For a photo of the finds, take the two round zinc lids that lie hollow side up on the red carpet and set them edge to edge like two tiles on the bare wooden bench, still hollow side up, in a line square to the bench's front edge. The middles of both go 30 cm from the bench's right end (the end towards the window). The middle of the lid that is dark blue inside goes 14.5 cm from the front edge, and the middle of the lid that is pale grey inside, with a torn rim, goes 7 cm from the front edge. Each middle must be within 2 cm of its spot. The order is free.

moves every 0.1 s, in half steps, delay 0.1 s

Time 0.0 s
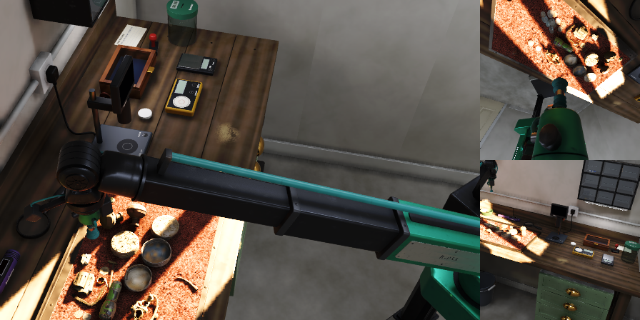C547 R447729411500600500442500581040e471689413

hold
R502504501500506500500
R503512503500514500500
R507532509500524500500
R512556518500532500500
R520580525500540500500
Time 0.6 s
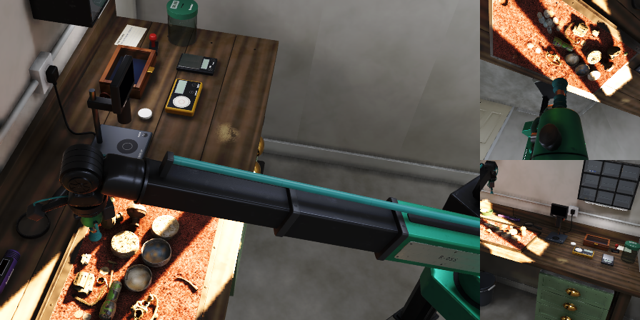C547 R448733412500600500452500588040e471691413

R524598531500542500500
R525608534500542500500
R525608534500542500500
R525606534500542500500
R526606532500540500500
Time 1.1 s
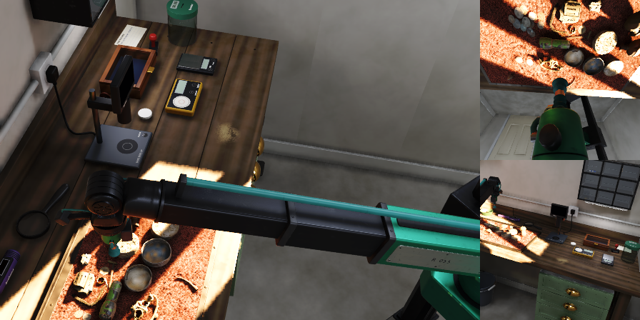C547 R454759420500600500487500599040e478714420

R525610534500536500500
R525606534500528500500
R525602534500518500500
R521586528
R516566519
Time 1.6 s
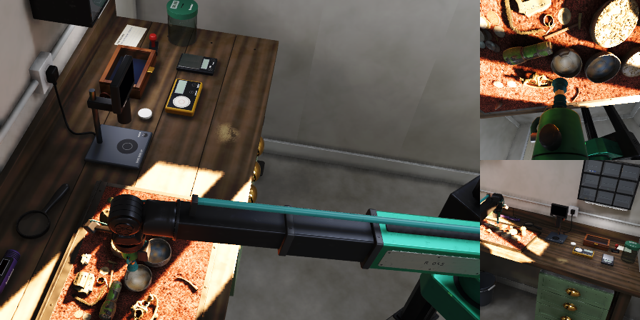C547 R461786428500600500512500599040e485738428

R508538512
R504516506
R501504503
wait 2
R498502499
R494510500
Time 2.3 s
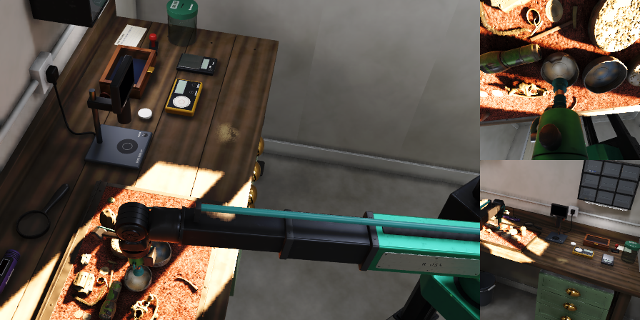C547 R462793431500600500512500599040e487747431

R493526501
R495538502500500500460
R497542501
R500536500
R501530498
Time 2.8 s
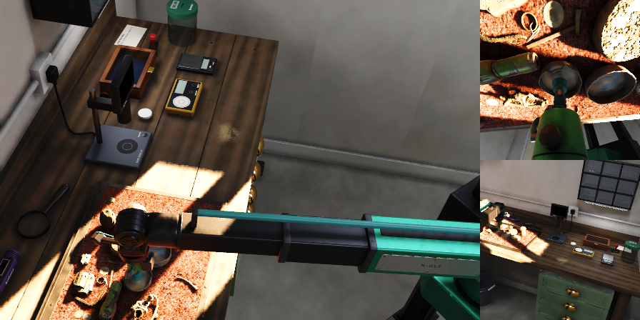C547 R461800431500600500512500599040e486752431

R501522498
R500514500
hold
hold
R500506500
R500496500
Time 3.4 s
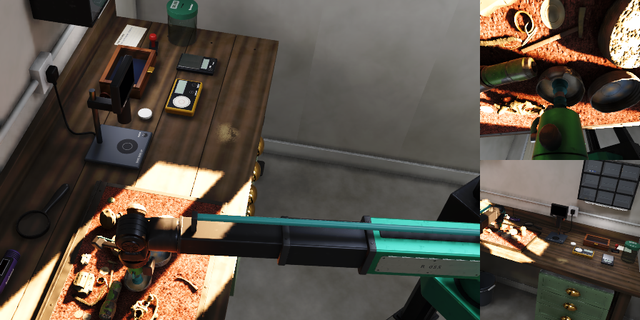C547 R461803431500600500512500599000e486756431

R500474500
R501448503
R509432521
R516432541
R521454556
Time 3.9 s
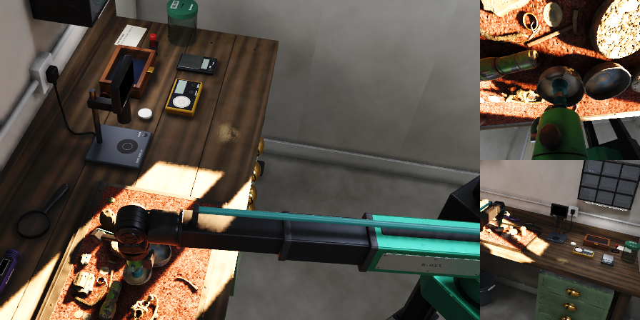C547 R462795432500600500512500599000e487748432

R519478553
R514496540
R508500523
R503500510
hold
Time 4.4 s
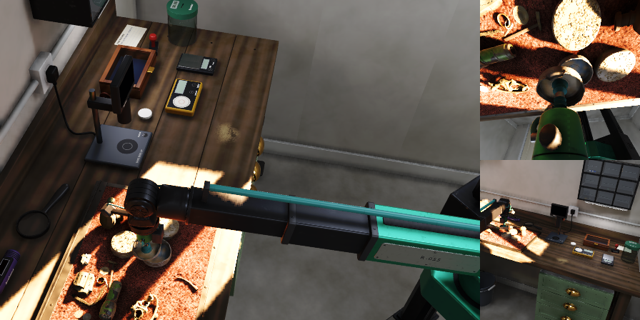C547 R466788443500600500512500599000e491743442

hold
hold
R502500505
R506500517500502500500
R516500541500504500500
R523500565500506500500
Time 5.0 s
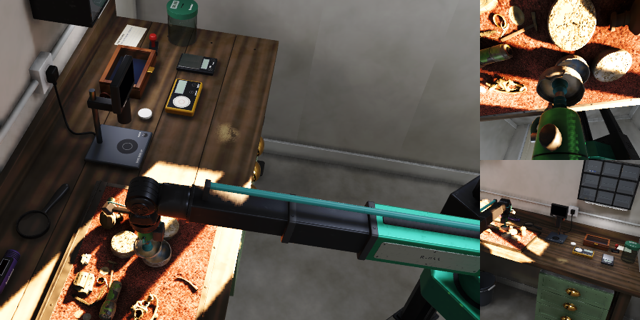C547 R467788445500600500512500599000e491743443

R531500588
R536500603500504500500
R540500609500506500500
R540500609502506501500
R540500609502506501500
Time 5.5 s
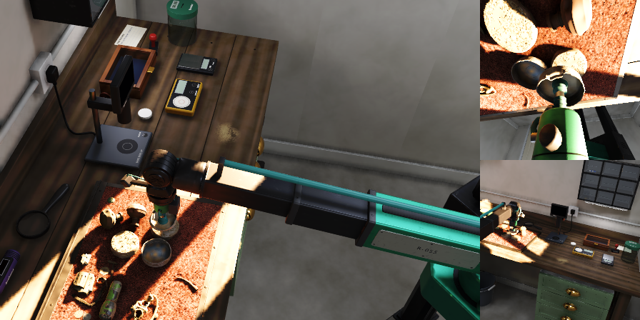C547 R475789467500600500517500599000e499743463

R539498606
R538498608500504500500
R537500606501506498500
R537500606501506498500
R538500608500506500500
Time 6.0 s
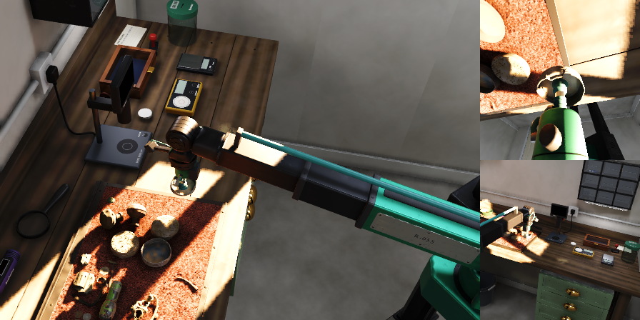C547 R485788495500600500521500598000e509743487

R540500609
R537500606500504500500
R538500608503506499500
R538500608503506499500
R540500609500506500500
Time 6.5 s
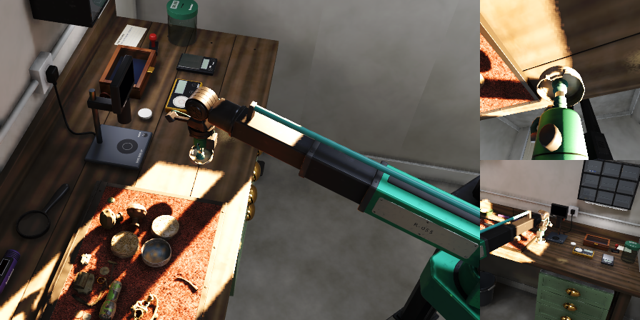C547 R496788523500600500526500597000e517743511

R538498608500504500500
R538498608500504500500
R537500606500504500500
R537500606500506500500
R539500606502506501500
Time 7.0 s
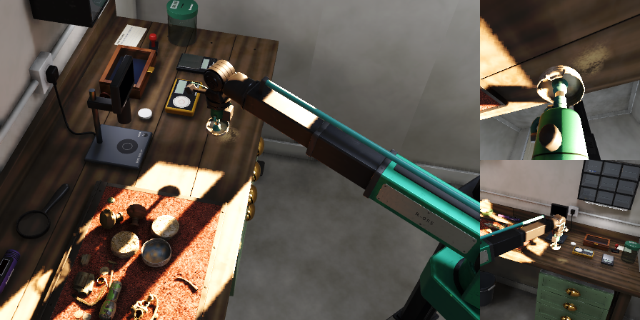C547 R506788551500600500530500595000e526743536

R538500608503506499500
R539500606501506498500
R538500608500504500500
R540500609500504500500
R539500606500506500500
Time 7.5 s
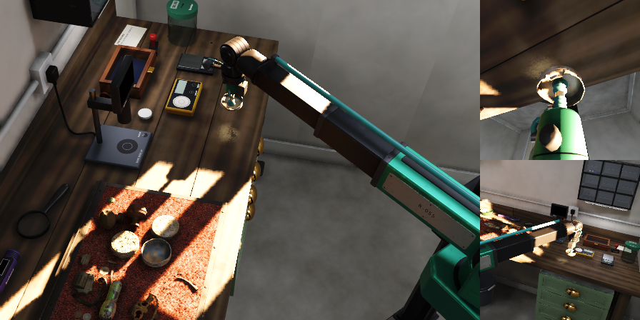C547 R516788578500600500535500594000e534742561

R539502606500506500500
R537508606500504500500
R536518603500504500500
R532540591500506500500
R525560571503506499500
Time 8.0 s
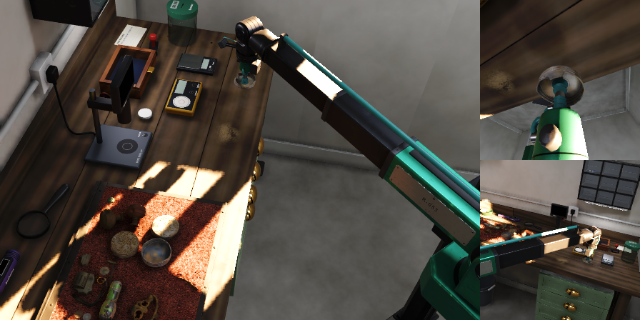C547 R527790606500600499538501592000e542744587

R513570542503504499500
R505564515
R500546500500502500500
R501532498500502500530
hold
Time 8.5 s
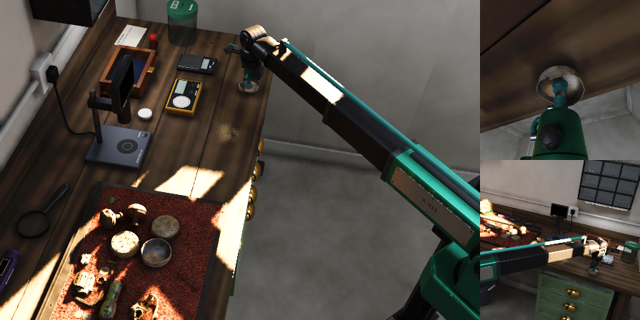C547 R530806615500600500542500591000e545758595

hold
R498506499
hold
hold
hold
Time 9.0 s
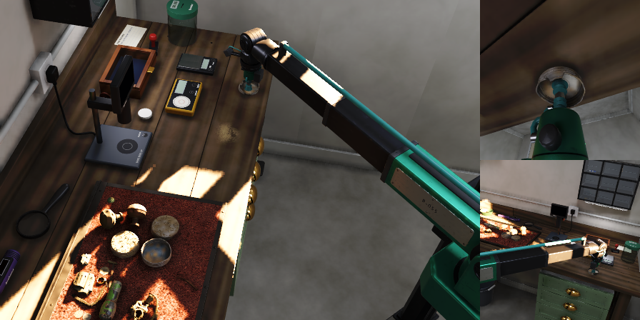C547 R530807615500600500542500591040e545759595

hold
R500494500
R501482498
R499456497
R496428490
R487420462
R476430432
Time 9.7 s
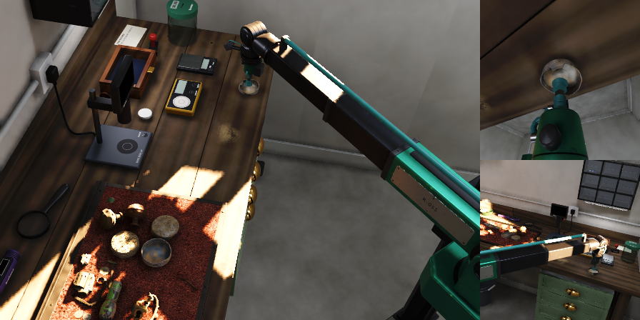C547 R530799615500600500542500591040e545751594

R469452406
R465472395
R462488387
R461496389
R463500390
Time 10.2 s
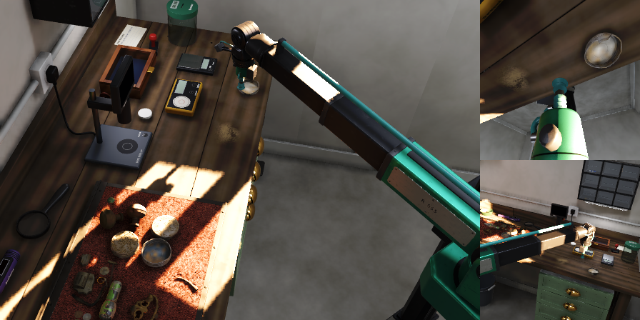C547 R522787592500600501542499591040e538742573

R463498390
R463498390
R461498389
R461498389
R462498387
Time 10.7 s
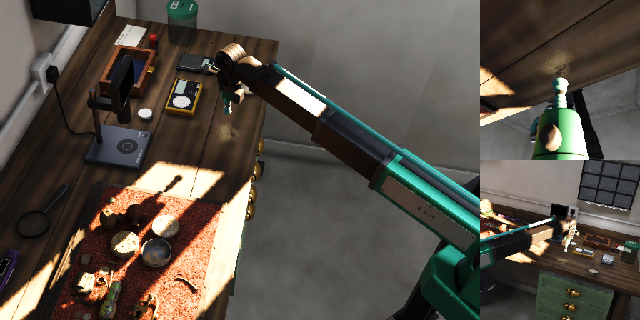C547 R512787563500600501542499591040e530741547

R463498388
R462498387
R461498389
R462498387
R463496390
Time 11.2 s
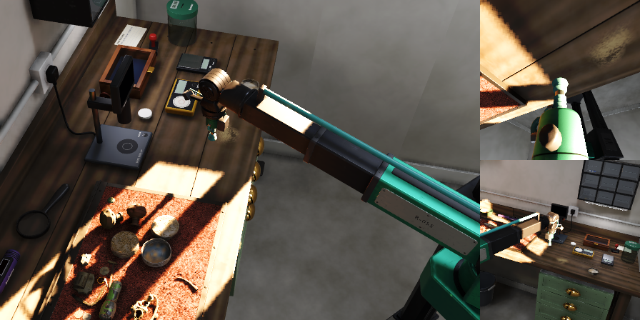C547 R501787534500600501542499591040e522741521

R463496390
R462498387
R462500387
R461498389
R461498389
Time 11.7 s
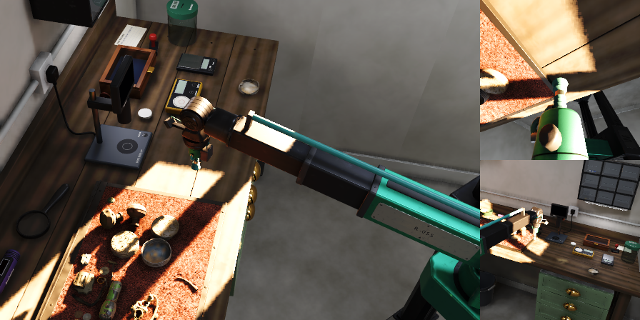C547 R491786506500600501542499591040e514741496

R462498387
R462498387
R463498390
R461498389
R461502389
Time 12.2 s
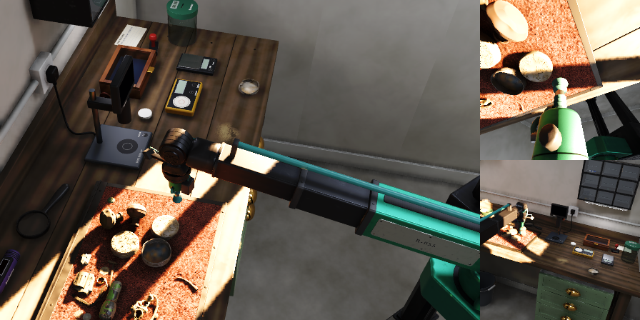C547 R481786477500600501542499591040e505740471

R464510392
R467524405
R474532425
R485530457
R493524480
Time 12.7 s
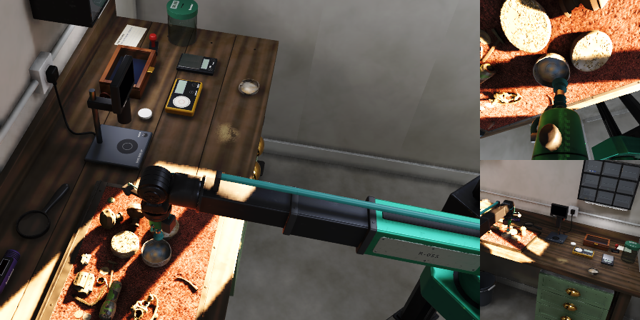C547 R472790452500600501542499591040e496744449

R499512497
hold
hold
hold
R500504500
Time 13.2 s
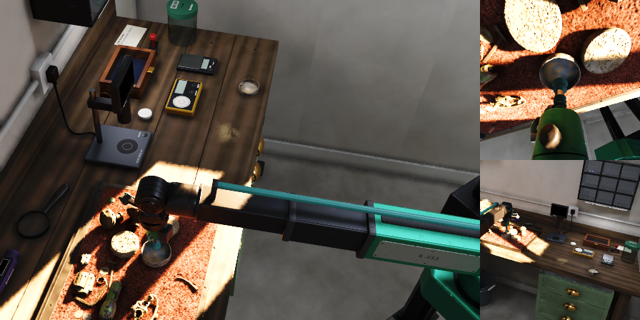C547 R471793449500600500542500591040e495746447

R500512500
R500526500
R500538500500500500460
R500540500
R500536500
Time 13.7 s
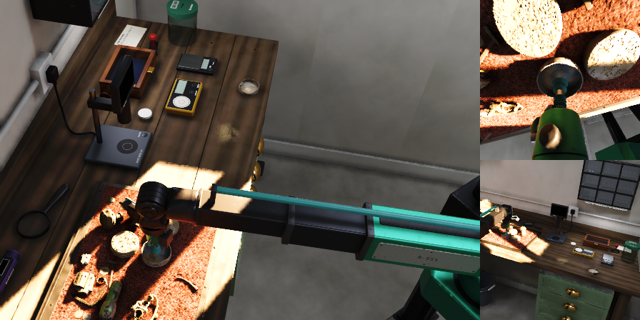C547 R471799449500600500542500591040e495751447

R500528500
R500522500
hold
hold
R500506500
R500498500
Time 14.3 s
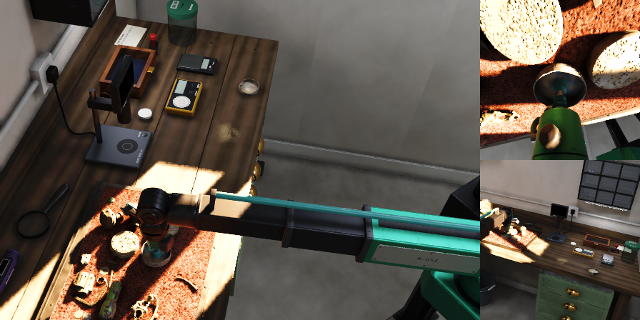C547 R471803449500600500542500591000e495755447

R500476500
R500450504
R506432522
R511432543
R512454557
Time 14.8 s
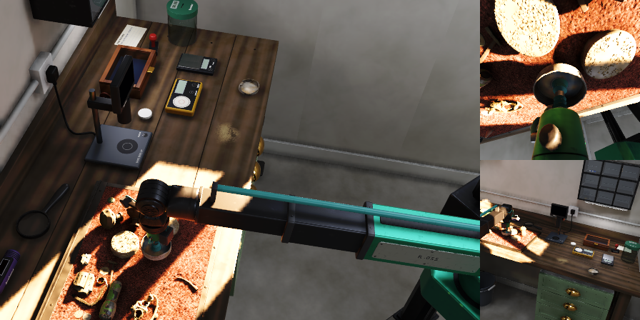C547 R471794451500600500542500591000e496748448

R513476559
R511494543
R505500524
hold
R499500502
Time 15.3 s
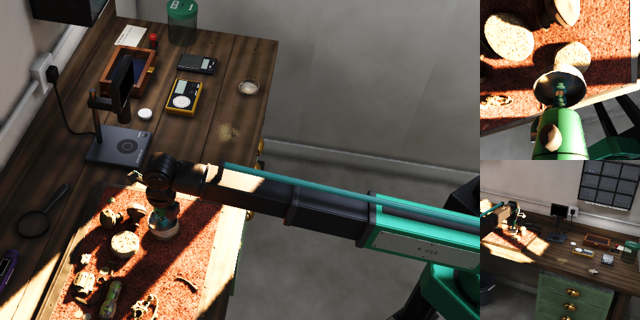C547 R474788462500600500542500591000e498742458

hold
hold
R501500507
R504500517
R511500543
R516500567
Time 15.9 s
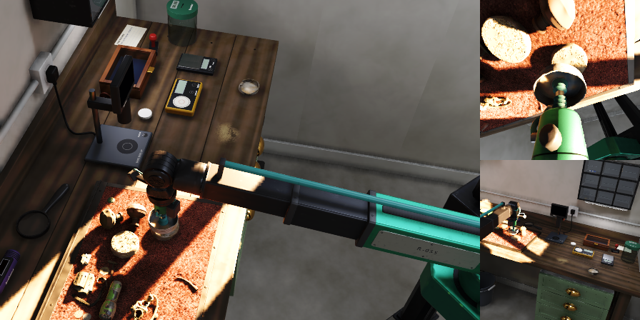C547 R474788464500600500542500591000e499742460

R521500593
R524500607
R526500612
R525500614
R525498614
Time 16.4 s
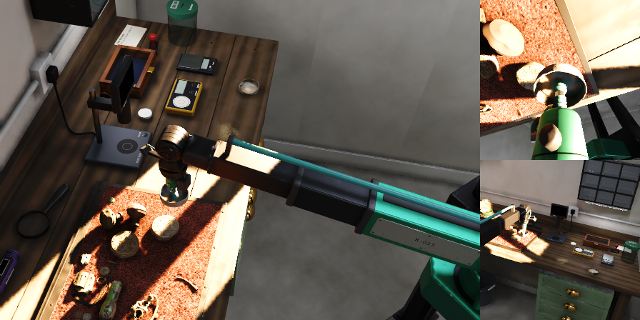C547 R480788487500600500542500591000e504742480

R526498612
R526500612
R526500612
R525500614
R526500612
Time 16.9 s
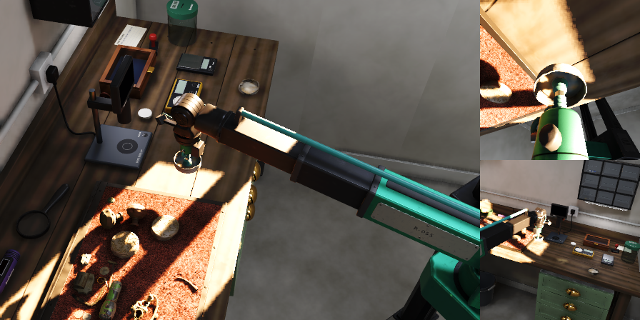C547 R487788516500600500542500591000e509742506

R526500612
R526500612
R524500611
R526500612
R524500611
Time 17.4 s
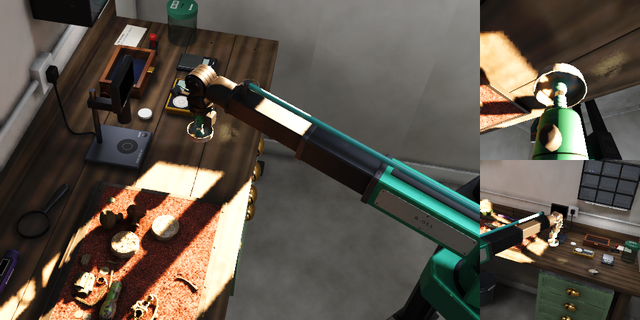C547 R494788545500600500542500591000e515742531

R526500612
R526500612
R525498609
R526498612
R526500612
